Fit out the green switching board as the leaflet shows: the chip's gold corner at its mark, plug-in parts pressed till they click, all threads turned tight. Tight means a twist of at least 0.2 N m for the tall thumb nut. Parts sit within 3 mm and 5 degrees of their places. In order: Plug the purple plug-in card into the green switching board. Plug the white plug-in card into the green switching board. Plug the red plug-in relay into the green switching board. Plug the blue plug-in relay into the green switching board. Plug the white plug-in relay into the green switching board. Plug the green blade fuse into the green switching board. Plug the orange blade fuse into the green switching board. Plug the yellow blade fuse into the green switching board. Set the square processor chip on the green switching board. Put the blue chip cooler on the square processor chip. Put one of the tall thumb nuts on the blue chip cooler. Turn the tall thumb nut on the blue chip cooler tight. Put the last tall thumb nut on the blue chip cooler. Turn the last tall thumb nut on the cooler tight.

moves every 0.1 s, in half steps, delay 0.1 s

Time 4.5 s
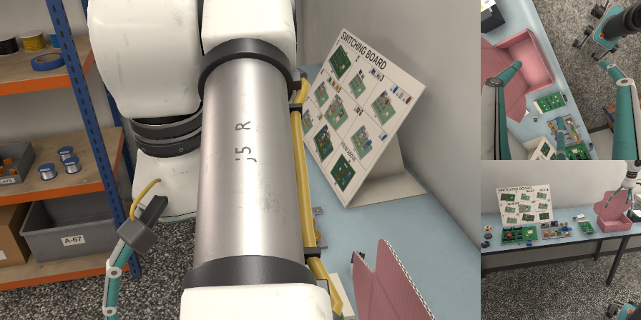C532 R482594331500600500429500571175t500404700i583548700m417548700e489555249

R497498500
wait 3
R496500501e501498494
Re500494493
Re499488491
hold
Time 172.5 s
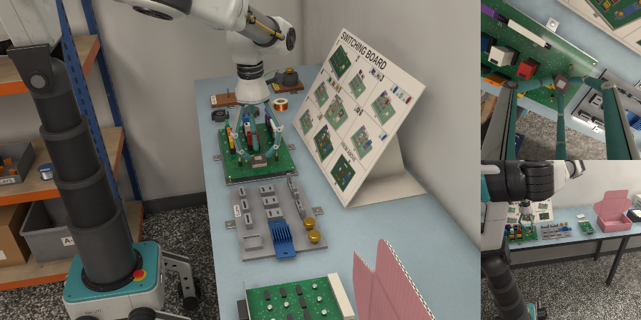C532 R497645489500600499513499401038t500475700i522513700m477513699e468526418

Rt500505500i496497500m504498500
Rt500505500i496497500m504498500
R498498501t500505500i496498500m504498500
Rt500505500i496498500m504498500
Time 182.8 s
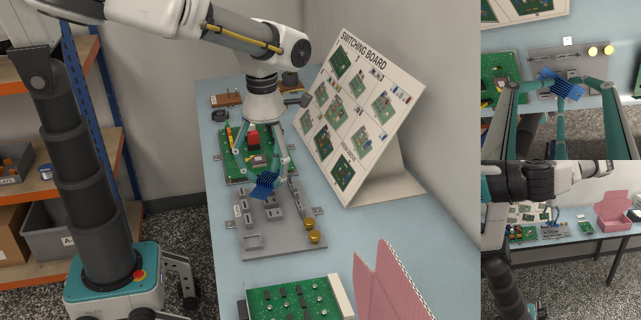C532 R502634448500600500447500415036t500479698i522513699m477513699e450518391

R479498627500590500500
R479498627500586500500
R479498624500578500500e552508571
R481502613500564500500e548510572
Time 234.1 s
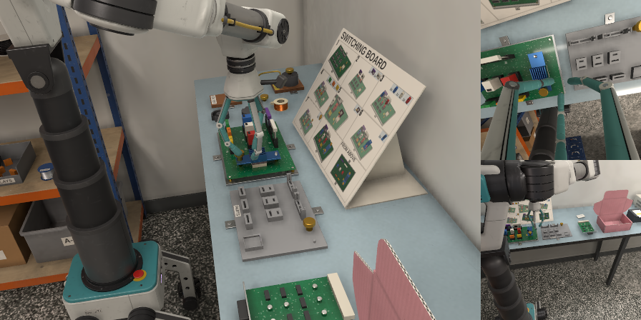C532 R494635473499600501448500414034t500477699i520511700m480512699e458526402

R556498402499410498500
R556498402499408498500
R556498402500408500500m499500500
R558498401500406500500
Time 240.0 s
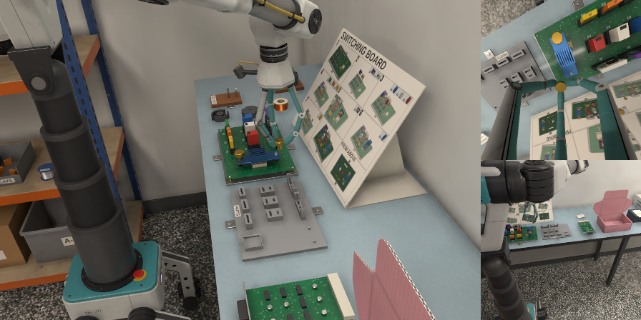C532 R510633482500600500572500569020t500484699i513508699m485509699e467520415

R495492513500506500500
R492488527500512500500
R488496542500518500500
R487508548499520498500
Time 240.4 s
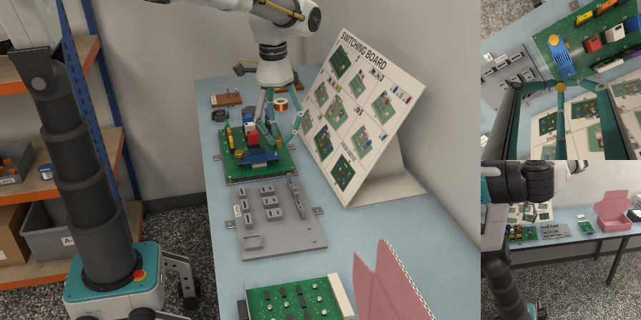C532 R510633484500600500575500566020t500484699i513508699m485509699e468520416

R489522537499518498500
R494528523499514498500
R497526509500510500500
R498520504
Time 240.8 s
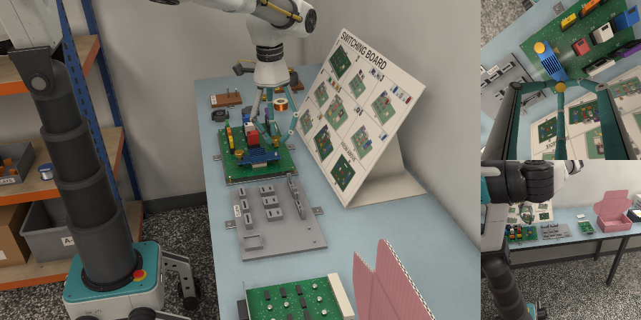C532 R509636490500600500581500559020t500484699i513508699m485509699e470522421

hold
hold
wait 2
R497500502
R497502502
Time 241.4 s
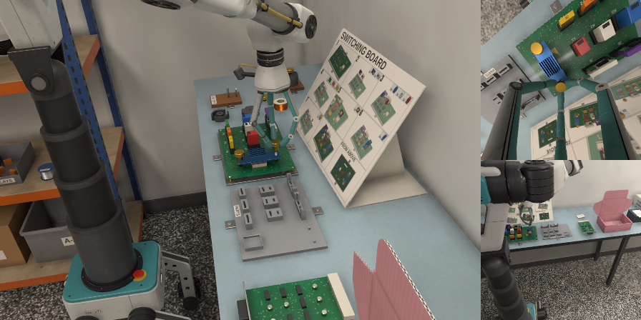C532 R509638490500600500582500557020t500484699i513508699m485509699e470523421

R498506504
R498506504
R498508504
R498508501
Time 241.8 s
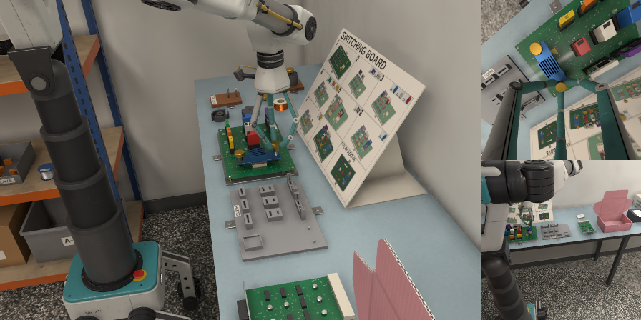C532 R508640490500600500582500557020t500484699i513508699m485509699e470524422

R498508501
R498506501
R498504501
hold
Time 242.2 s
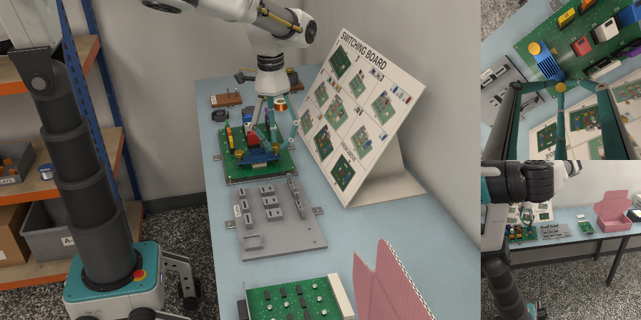C532 R509641490500600500582500557020t500484699i513508699m485509699e471525422

hold
R498500501500520500500i483491493m516489493
R498500501500544500500t500512496
R497498500500580500500
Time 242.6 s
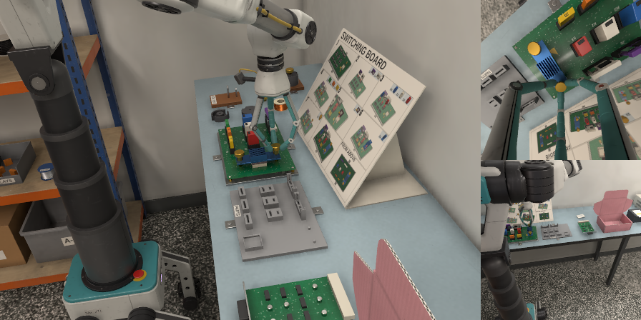C532 R509642490500600500583500556020t500484699i514508699m486508699e471525422

R497498500499610498500e500500500
R497498500499632498500
R498498501500642500500
R498498501500644500500e500500500
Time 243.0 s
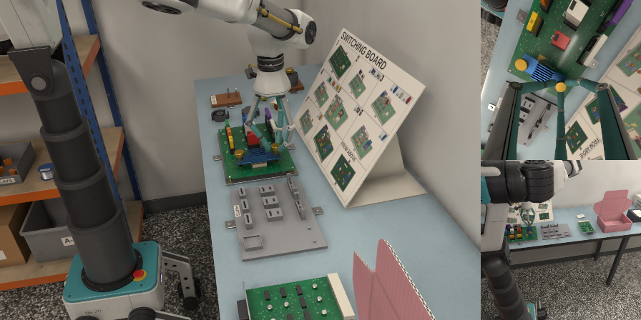C532 R509642490500600500600500495019t500484699i514508699m486508699e470525422

R497498500500646500500
R498498501500646500500
R498498501500646500500
R498498501500646500500
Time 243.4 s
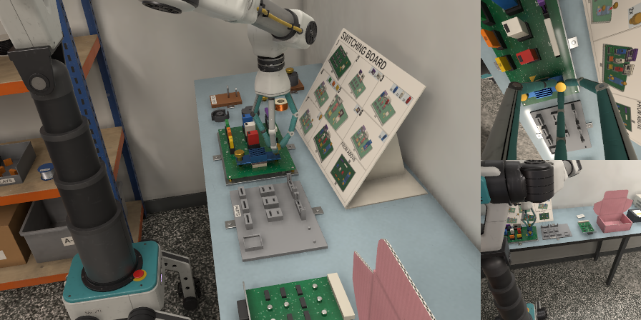C532 R509642490500600500571500430019t500484699i514508699m486508699e471525422

R497498502500644500500e500500500
R497498502500644500500
R497496502500644500500
R497496502500646500500
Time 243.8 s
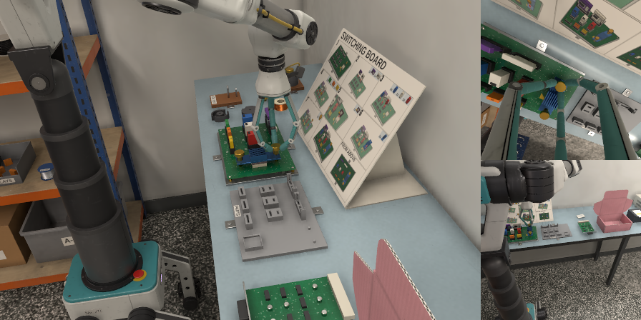C532 R509642490500600500497500400019t500484699i513508699m486508699e470525422

R497498502500646500500
R497496502498646501500e500500500
R497496502498646501500
R498496501500646500500
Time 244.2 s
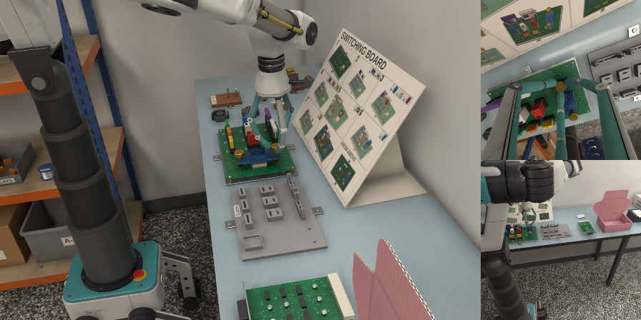C532 R509642490499600500418500442019t500484699i514507699m486508699e470525422

R497496502500646500500
R497496502500646500500e500502500
R498496501500646500500
R498496501500646500500
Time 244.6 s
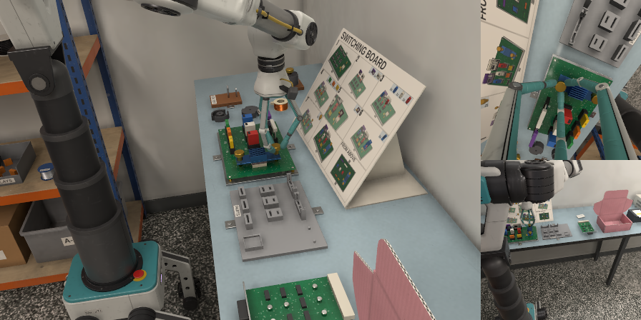C532 R509642490500600501401499511019t500484699i513507699m486508699e470526422

R498496501500644500500
R498496501500644500500e501502502
R498496501500646500500
R498496501500646500500
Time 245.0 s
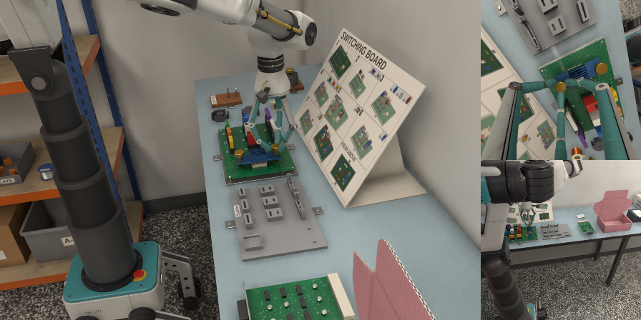C532 R509642490500600501449499586019t500484699i514508699m486508699e470525422

R498496501500640500500
R498496501500610500500e501498502
R498496501500572500500t500509497i486493495m512491496
R498496501500528500500t500503499i495498499m504497499
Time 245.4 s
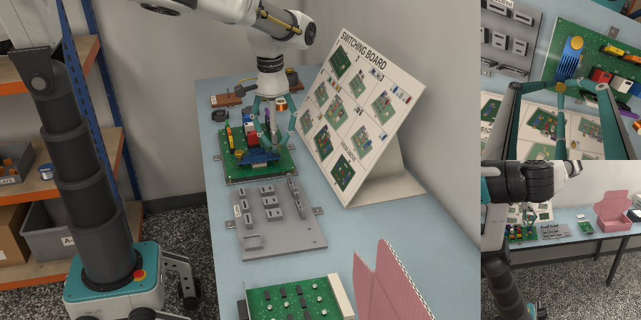C532 R509642490500600501519499598019t500484699i514508699m486508699e470525422

R498496501500492500500t500499500i501500500m499500500
R498496501500444500500t500499500i501501500m499501500
R498496501500402500500t500498500i501501500m499501500
R498498501500372500500m499501500
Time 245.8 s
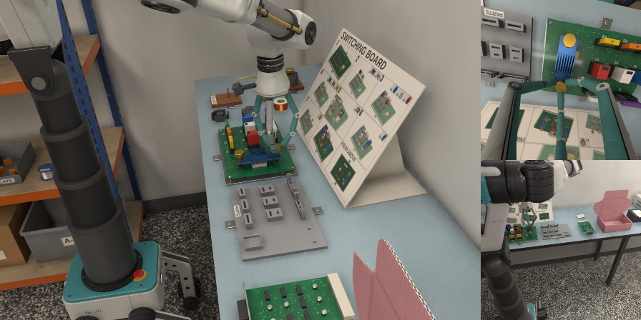C532 R509641490500600501517499599023t500482699i515509700m484509699e470525422

R498498501500360500500
R497498502499356498500e501500502
R497498502499356498500i500499499
R497498502499356498500
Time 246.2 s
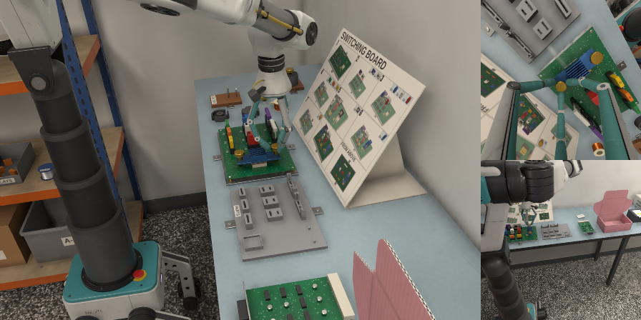C532 R509641490500600501445499584026t500481699i516510700m483510699e470526422

R498498501500356500500
R498498501500354500500
R498498501500354500500e500498500
R497498502500354500500
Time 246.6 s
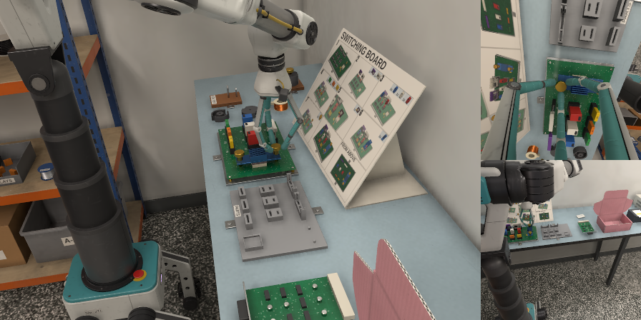C532 R509641490499600500401499517025t500481699i516509699m483510699e470526422

R497496502500356500500i502501500
R497496502500356500500t500499501m499500500
R497496502500356500500
R497498502500356500500t500499500
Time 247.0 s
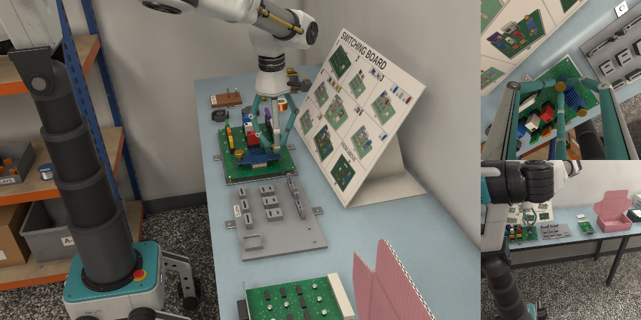C532 R509641490499600500420499439027t500480699i517510699m483510699e471525422

R497498502502356499500e500498500
R498498501502354499500
R498498501502354499500
R498498501500354500500
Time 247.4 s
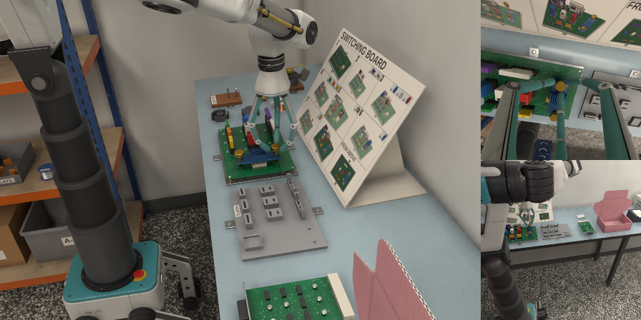C532 R509641490499600500490500400028t500480699i518510699m482510699e471525422

R498498501500356500500
R498498501499356498500
R497498502499356498500e500500500
R497498502500356500500
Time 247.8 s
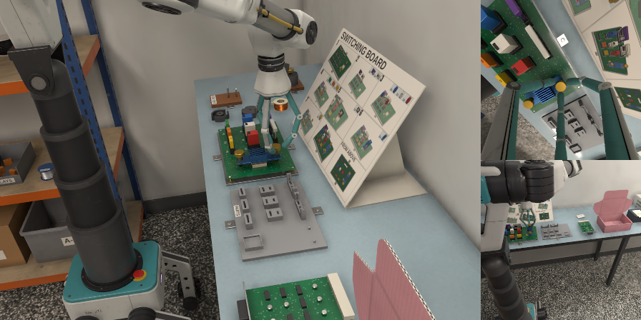C532 R509641490500600500566500425028t500479699i518510699m482510699e470525422

R497496502500356500500
R498498501500354500500
R498498501500360500500t500502500i498499500m502499500e500500500
R498498501500382500500t500504500i496498500m504498500
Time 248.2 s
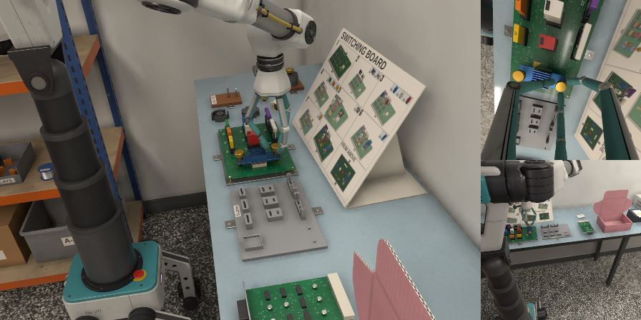C532 R509641490500600500600500497028t500479699i518510699m482510699e470525422

R498496501500414500500t500504500m504498500
R498498501500448500500t500504500i496498500m504498500
Rt500503499i497498499m505498498
Rt500507497i490493496m511495495
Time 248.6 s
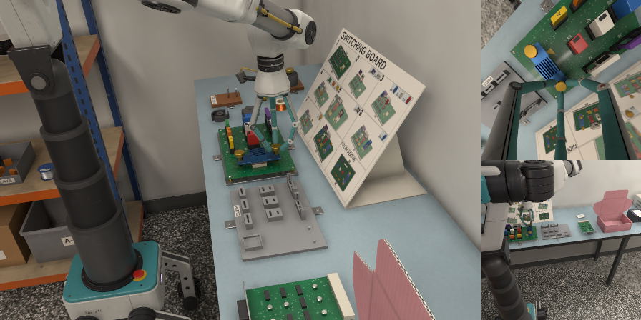C532 R509641490500600500586500551022t500483700i515509700m485508700e470525422

Rt500512495i484490493m517491493
Rt500513495i484489493m518491493
R497496502t500510497i487492495m515493495
R497496502500510500500t500508498i490493496m512495496
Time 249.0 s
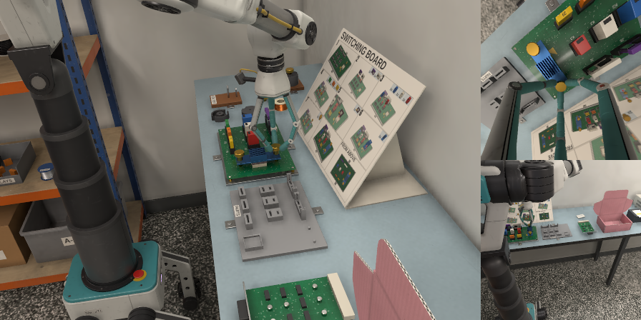C532 R509642490500600500584500554020t500484698i514508699m486507699e470525422

R497496502500530500500
R497496502500560500500
R497496502500596500500t500508498i489494496
R497496502500622500500e502502503
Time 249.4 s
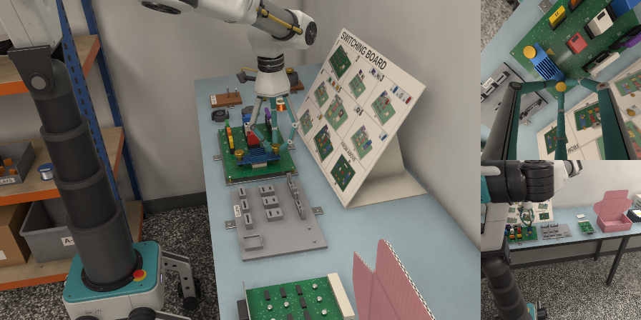C532 R509642490500600500593500536020t500484698i515508699m486509699e470525422

R497496502500636500500
R498496504500642500500
R500496503500644500500
R500496503500644500500i487495496m511493496
